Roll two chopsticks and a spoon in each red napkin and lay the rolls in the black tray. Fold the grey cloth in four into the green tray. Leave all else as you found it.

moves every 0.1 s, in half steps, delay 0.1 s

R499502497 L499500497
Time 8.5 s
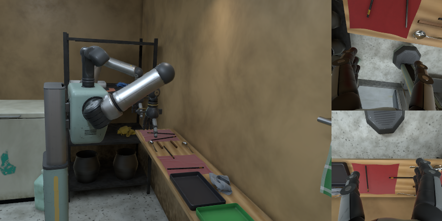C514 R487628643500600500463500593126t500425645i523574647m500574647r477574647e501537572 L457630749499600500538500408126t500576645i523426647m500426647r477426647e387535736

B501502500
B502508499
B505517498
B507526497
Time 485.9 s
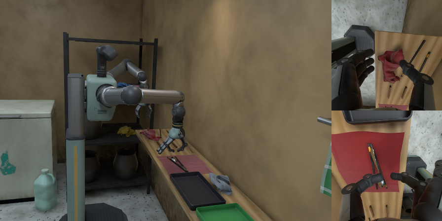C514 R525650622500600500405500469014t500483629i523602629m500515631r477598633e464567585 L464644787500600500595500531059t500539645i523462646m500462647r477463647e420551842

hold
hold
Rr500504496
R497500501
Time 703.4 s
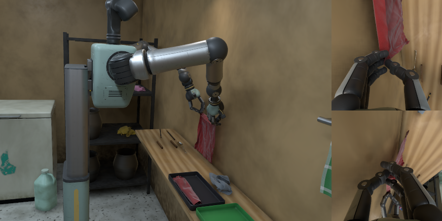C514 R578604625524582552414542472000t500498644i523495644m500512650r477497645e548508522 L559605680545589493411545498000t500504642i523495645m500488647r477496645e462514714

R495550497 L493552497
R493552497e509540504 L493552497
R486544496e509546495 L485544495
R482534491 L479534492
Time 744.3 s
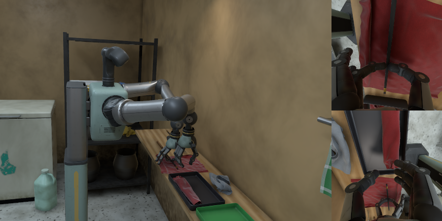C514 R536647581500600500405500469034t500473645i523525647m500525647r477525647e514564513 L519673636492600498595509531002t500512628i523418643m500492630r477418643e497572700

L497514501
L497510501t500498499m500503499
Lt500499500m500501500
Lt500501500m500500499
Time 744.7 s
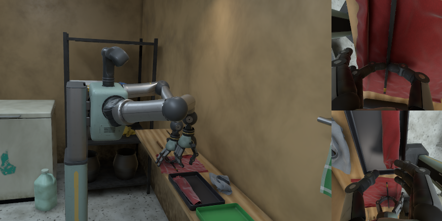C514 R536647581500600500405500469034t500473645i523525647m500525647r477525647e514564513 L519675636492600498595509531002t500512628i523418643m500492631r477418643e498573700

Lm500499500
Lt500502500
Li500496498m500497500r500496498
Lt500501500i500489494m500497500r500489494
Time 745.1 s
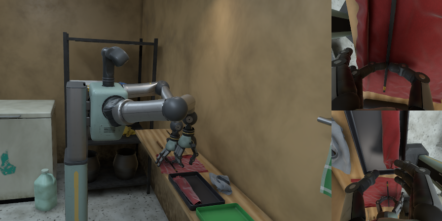C514 R536647581500600500405500469034t500473645i523525647m500525647r477525647e514564513 L519675636492600497595509531003t500513628i523418643m500492631r477418643e498573700

Lt500502500i500485490m500495500r500485491
Li500486490r500486491
Li500490493m500498500r500491493
Lm500499500r500495496
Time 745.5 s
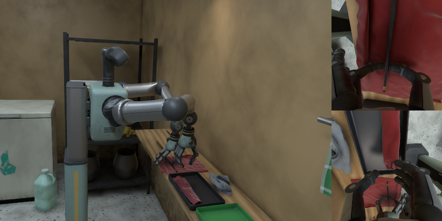C514 R536647581500600500405500469034t500473645i523525647m500525647r477525647e514564513 L519675636492600497595509531010t500515628i523404634m500487631r477403634e498573700

Lt500502501i500497498m500498500r500496497
Li500499499
hold
Li500499499m500499500
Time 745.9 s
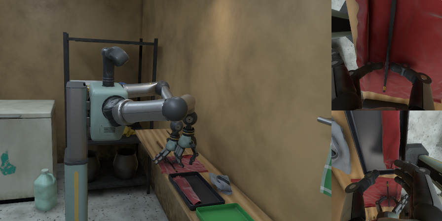C514 R536647581500600500405500469034t500473645i523525647m500525647r477525647e514564513 L519675636492600497595509531013t500516629i523399630m500485631r477399630e498573700

Lt500502500m500498500
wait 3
L497494501
L497486501
L499476502
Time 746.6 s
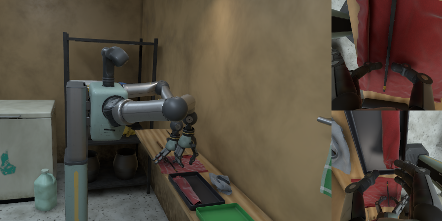C514 R536647581500600500405500469034t500473645i523525647m500525647r477525647e514564513 L519674636492600497595509531017t500518629i523399631m500483631r477399630e497573700

L499470502
L497472501
L497478501
L497486501
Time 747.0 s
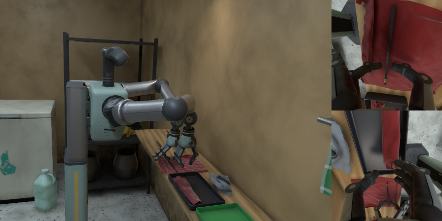C514 R536647581500600500405500469034t500473645i523525647m500525647r477525647e514564513 L519668636492600497595509531017t500518629i523399631m500483631r477399631e497569701

L497496501
hold
hold
L496498518e495490511
L494494535
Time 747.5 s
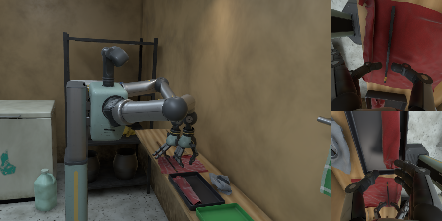C514 R536647581500600500405500469034t500473645i523525647m500525647r477525647e514564513 L519667636492600497595509531017t500518629i523399631m500483631r477399631e496569701

L494492546
L495492553
L495490557
L493488561
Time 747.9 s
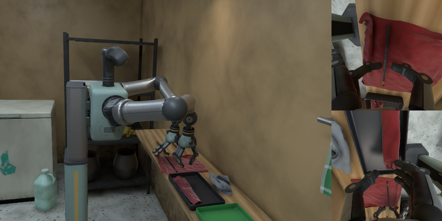C514 R536647581500600500405500469034t500473645i523525647m500525647r477525647e514564513 L518665646492600497595509531017t500518629i523399631m500483631r477399631e493566709

L492488565
L493490567
L493490570
L496492569e467484546
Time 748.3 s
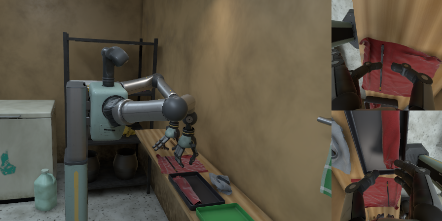C514 R536647581500600500405500469034t500473645i523525647m500525647r477525647e514564513 L517662661492600497595509531017t500518629i523399631m500483631r477399631e486564724

L494494568
L494496568
L496500569
L498502570
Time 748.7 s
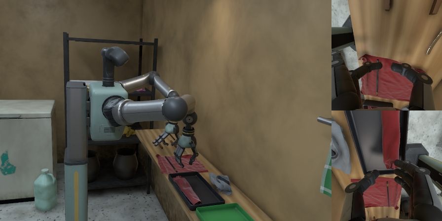C514 R536647581500600500405500469034t500473645i523525647m500525647r477525647e514564513 L516661677492600497595509531017t500518629i523399631m500483631r477399631e478562734

L500502571
L501502573
L503500577501502498500
L504500580e467494528
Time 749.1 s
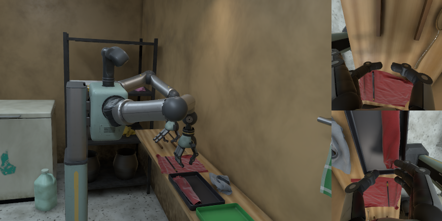C514 R536647581500600500405500469034t500473645i523525647m500525647r477525647e514564513 L516661693492600497595509531017t500518629i523399631m500483631r477399631e470562742

L504502581e468494525
L504502581e468498525
L504502580500502500500e472500522
L505502582e476500518
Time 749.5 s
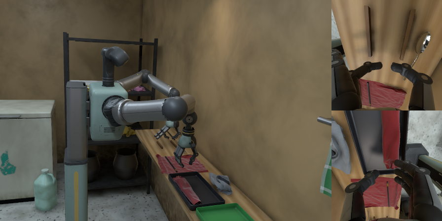C514 R536647581500600500405500469034t500473645i523525647m500525647r477525647e514564513 L518661708492600497595508530017t500518629i523399631m500483631r477399631e465562747

L505504582
L506502580
L505502578
L504502575500502500500
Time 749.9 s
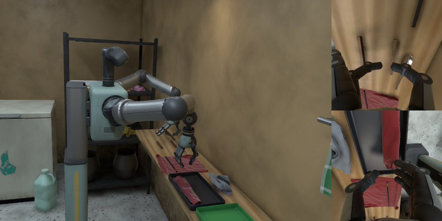C514 R536647581500600500405500469034t500473645i523525647m500525647r477525647e514564513 L519661727492600497595509529017t500518629i523399631m500483631r477399631e459562751

L503502572
L502502570
L501504563503502499500
L501504558
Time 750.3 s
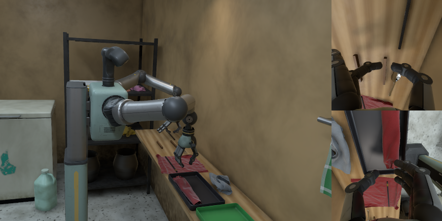C514 R536647581500600500405500469034t500473645i523525647m500525647r477525647e514564513 L520662745491600497596509528017t500518629i523399631m500483631r477399631e457564753

L499504555
L496504551e500498500
L496506547e501496498
L496508542
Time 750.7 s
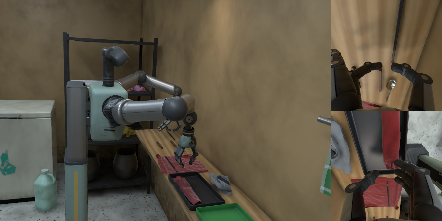C514 R536647581500600500405500469034t500473645i523525647m500525647r477525647e514564513 L520662757492600497596509527017t500518629i523399631m500483631r477399631e457564753

L495512538
L495514538
L494518535
L494522532
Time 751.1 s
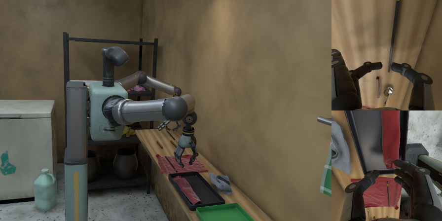C514 R536647581500600500405500469034t500473645i523525647m500525647r477525647e514564513 L520665765492600497596509527017t500518629i523399631m500483631r477399631e457566753

L494520531
L496518527
L496516522e504518502
L495514520e504518502
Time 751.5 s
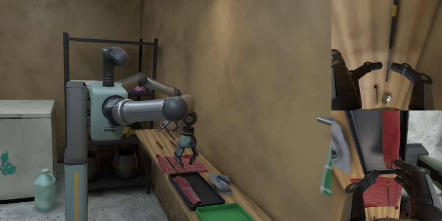C514 R536647581500600500405500469034t500473645i523525647m500525647r477525647e514564513 L519669772492600497596509527017t500518629i523399631m500483631r477399631e458570753

L497508512e501516503
L498502504e502508501
Le500500500
hold
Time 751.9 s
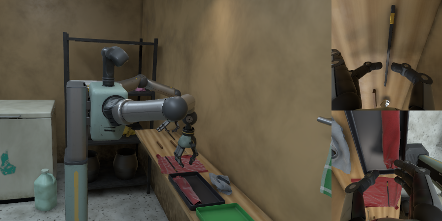C514 R536647581500600500405500469034t500473645i523525647m500525647r477525647e514564513 L518670774492600497596509527017t500518629i523399631m500483631r477399631e458572754

L498502499
L499508497
L500516496
L500518496
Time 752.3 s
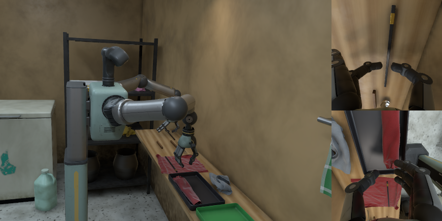C514 R536647581500600500405500469034t500473645i523525647m500525647r477525647e514564513 L519671774492600498596509527017t500518629i523399631m500483631r477399631e459572753

L500518496
L499516497
L500514500
L500512500
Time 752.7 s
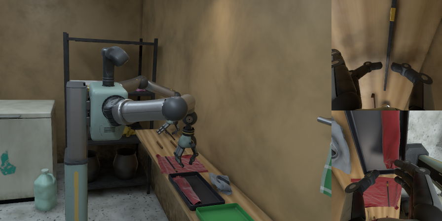C514 R536647581500600500405500469034t500473645i523525647m500525647r477525647e514564513 L519675773492600498596509527017t500518629i523399631m500483631r477399631e460574753

L498510499
L498508499
hold
hold
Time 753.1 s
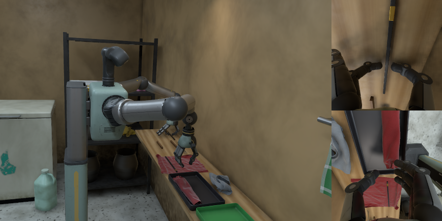C514 R536647581500600500405500469034t500473645i523525647m500525647r477525647e514564513 L519677773492600498596509527017t500518628i523399631m500483631r477399631e460575753

Lt500501500
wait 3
L496502498t500501501
L497502496
Lt500501501
hold
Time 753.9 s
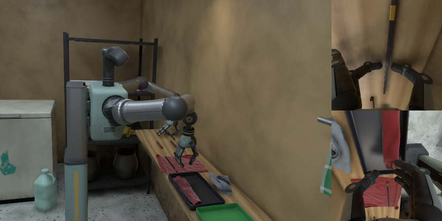C514 R536647581500600500405500469034t500473645i523525647m500525647r477525647e514564513 L519677773492600498596508527018t500519629i523399631m500483631r477399631e460575753

hold
Lt500497501m500504500
Lt500495501m500505500
Lt500495500m500505500
Lt500496500m500505500
Lt500497500m500505500
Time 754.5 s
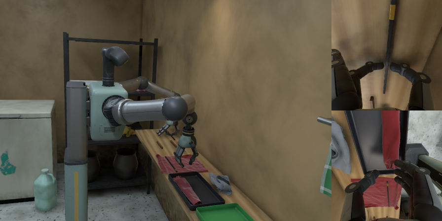C514 R536647581500600500405500469034t500473645i523525647m500525647r477525647e514564513 L519677773492600498596508527009t500514629i523399631m500488631r477399631e460575753

Lt500497500m500505500
Lt500497500m500505500
Lt500500499i500499499m500502498r500499499
Lt500499498i500501501m500505496r500501501
Li500505504r500505504
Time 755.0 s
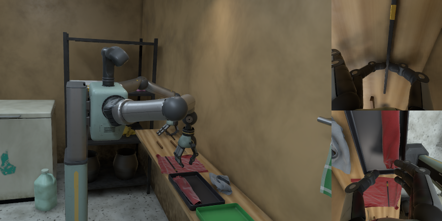C514 R536647581500600500405500469034t500473645i523525647m500525647r477525647e514564513 L519677773492600498596509527003t500513629i523399631m500492631r477399631e460575753

Lt500497499i500506505r500506505
Li500506505r500506505
Li500506504r500506504
Li500504503m500505498r500504503
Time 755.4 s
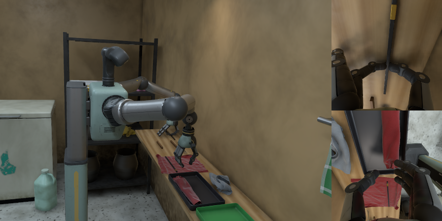C514 R536647581500600500405500469034t500473645i523525647m500525647r477525647e514564513 L519677773492600498596509527002t500512628i523405636m500492630r477405636e460575753

hold
Li500503502r500503502
Li500501501r500501501
hold
Li500501500r500501500
Li500500499r500500499
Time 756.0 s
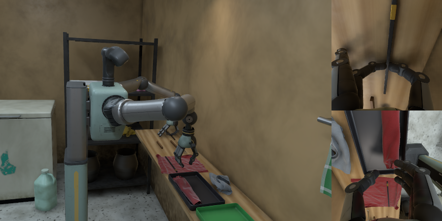C514 R536647581500600500405500469034t500473645i523525647m500525647r477525647e514564513 L519677773492600498596509527002t500512629i523409639m500493630r477409639e460575753

Li500501500r500501500
Li500505503r500505503
Li500507504r500507504
L498498499
L500494500
